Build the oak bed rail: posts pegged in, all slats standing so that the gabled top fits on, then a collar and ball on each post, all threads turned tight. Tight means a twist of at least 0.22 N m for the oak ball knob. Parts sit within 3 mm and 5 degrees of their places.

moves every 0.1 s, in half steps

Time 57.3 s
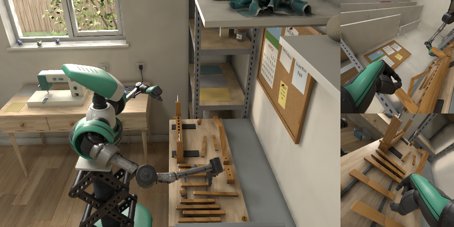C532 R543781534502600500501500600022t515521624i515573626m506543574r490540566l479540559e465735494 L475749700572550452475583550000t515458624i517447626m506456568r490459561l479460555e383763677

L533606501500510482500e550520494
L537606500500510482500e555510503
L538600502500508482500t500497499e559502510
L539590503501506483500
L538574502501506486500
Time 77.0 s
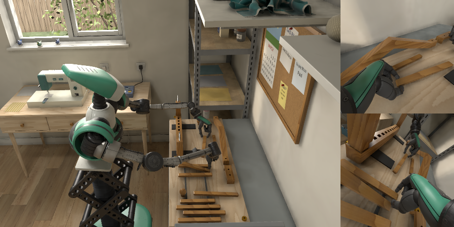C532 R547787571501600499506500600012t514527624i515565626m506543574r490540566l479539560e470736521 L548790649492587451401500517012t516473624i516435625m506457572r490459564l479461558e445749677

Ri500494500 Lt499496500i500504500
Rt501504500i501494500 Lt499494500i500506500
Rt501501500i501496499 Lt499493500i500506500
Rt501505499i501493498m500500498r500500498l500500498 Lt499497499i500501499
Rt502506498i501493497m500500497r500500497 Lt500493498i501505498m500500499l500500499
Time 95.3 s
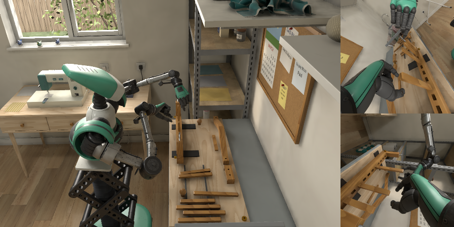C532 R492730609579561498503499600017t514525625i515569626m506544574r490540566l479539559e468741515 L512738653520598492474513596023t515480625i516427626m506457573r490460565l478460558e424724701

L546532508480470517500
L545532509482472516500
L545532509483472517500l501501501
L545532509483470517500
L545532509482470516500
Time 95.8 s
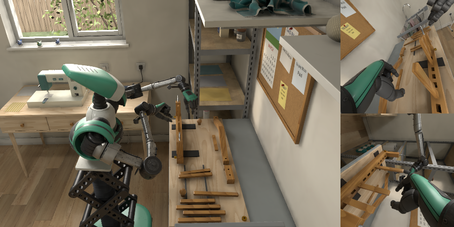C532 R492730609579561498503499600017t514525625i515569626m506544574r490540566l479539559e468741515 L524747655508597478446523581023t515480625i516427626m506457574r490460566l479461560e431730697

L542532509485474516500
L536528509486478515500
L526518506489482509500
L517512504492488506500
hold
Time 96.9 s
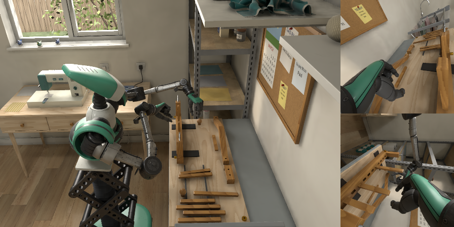C532 R492730609579561498503499600017t514525625i515569626m506544574r490540566l479539559e468741515 L532752657502595469432524569023t515480625i516427626m506457574r490460566l479461560e436734693

B502478500
B502470499
B502474499
B501487499
hold
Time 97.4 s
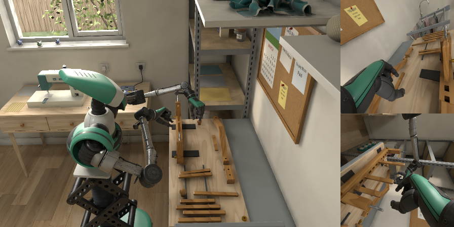C532 R493730595579561499503498600017t514525625i515569626m506544574r490540566l479539559e468741504 L533752642502595470432524569023t515480625i516427626m506457574r490460566l479461560e437734682

hold
hold
hold
hold
hold
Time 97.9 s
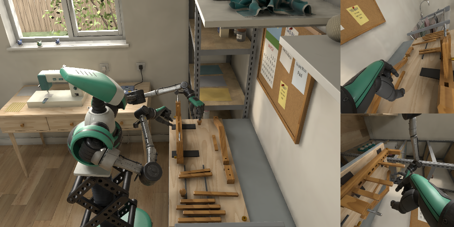C532 R493730598579561498503499600017t514525625i515569626m506544574r490540566l479539559e468741505 L533752645502595469432524569023t515480625i516427626m506457574r490460566l479461560e437734683

hold
hold
hold
B500498500
B499490500
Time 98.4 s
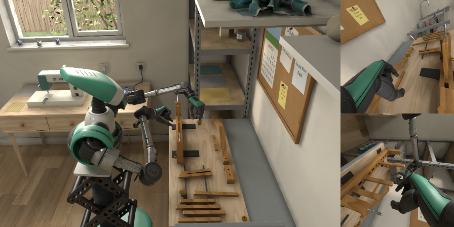C532 R493730598579561498503499600017t514525625i515569626m506544574r490540566l479539559e468741504 L533752646502595469432524569023t515480625i516427626m506457574r490460566l479461560e437734682

B498478501
B497469501
B497470501
B498481501
hold
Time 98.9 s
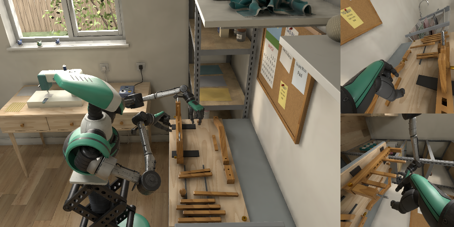C532 R491730583579561499503498600017t514525625i515569626m506544574r490540566l479539559e467741492 L531751631503595470432524569023t515480625i516427626m506457574r490460566l479461560e435734670

hold
hold
hold
hold
hold
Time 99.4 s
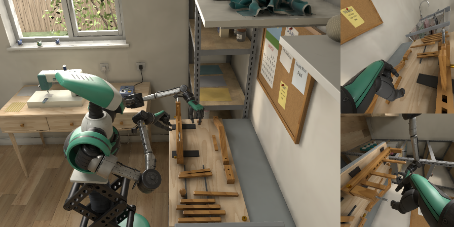C532 R491730586579561498503499600017t514525625i515569626m506544574r490540566l479539559e467741492 L531752634502595469432524569023t515480625i516427626m506457574r490460566l479461560e435734670

hold
hold
hold
R502500499t501501500i500498500
R505504488501500502500t501496500i500504500
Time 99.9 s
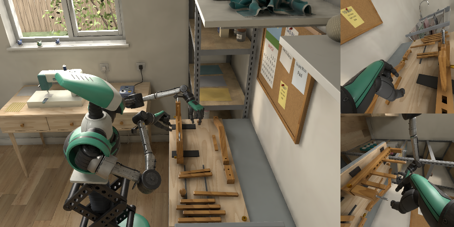C532 R491730586579561498503499600016t514525625i515569626m506544574r490540566l479539559e467741492 L531752634502595469432524569023t515480625i516427626m506457574r490460566l479461560e435734670

R512508477501500504500
R524518461499500508500i500504499
R537526445499500511500
R548534427500500513500
R555538416500500516500
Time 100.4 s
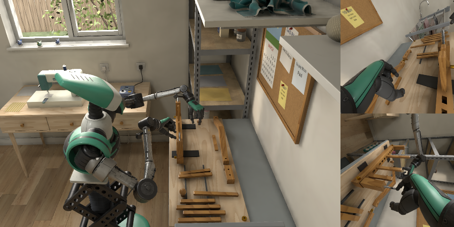C532 R499736574574567498503499600022t515521625i515573625m506544574r490540566l479539559e463744479 L531752634502595469432524569023t515480625i516427626m506457574r490460566l479461560e435734670

R557540412500500516500
R558540414500500516500
R558542414500498516500
R558542414499498517500
R558540414499500517500
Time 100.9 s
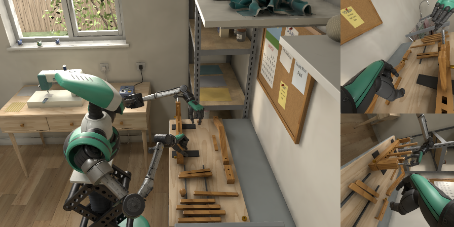C532 R514748551563577499502500600023t515521625i515573625m506544574r490540566l479539559e452744459 L531752633502595469432524569023t515480625i516427626m506457574r490460566l479461560e435734670

R558540414500500516500
R558542414500500516500
R557542412499500517500
R558540414499500517500
R556540415500500516500
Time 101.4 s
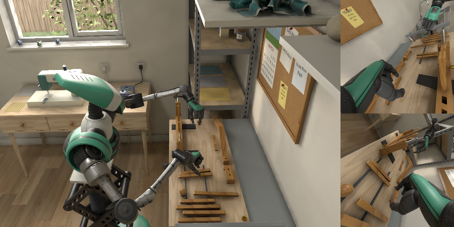C532 R528759527551586499502500600023t515521625i515573625m506544574r490540566l479539559e447742452 L531752633502595469432524569023t515480625i516427626m506457574r490460566l479461560e435734670

R558540414500500516500
R558542414499500517500
R558542414499500517500
R558540414500500516500
R556542415499500514500
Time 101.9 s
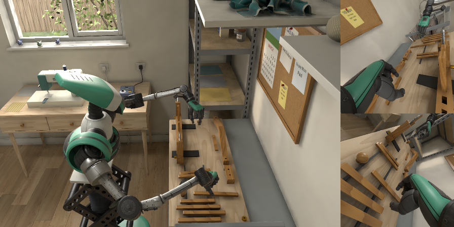C532 R544770504537593500502499600023t515521625i515573625m506544574r490540566l479539559e451740455 L531752633503595469432524569023t515480625i516427626m506457574r490460566l479461560e435734670

R553542420499500514500
R543540434498500513500
R534536450498500510500
R521526469
R510518484
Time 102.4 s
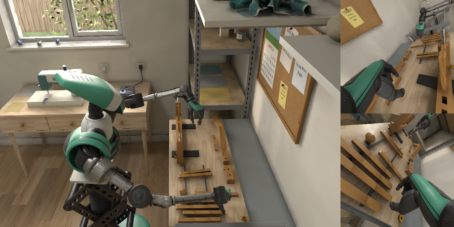C532 R554780488527596500501499600023t515521625i515573625m506544574r490540566l479539559e461734465 L531752633502595469432524569023t515480625i516427626m506457574r490460566l479461560e435734670

hold
R500502497
R500500497498500501500
R500500500
hold
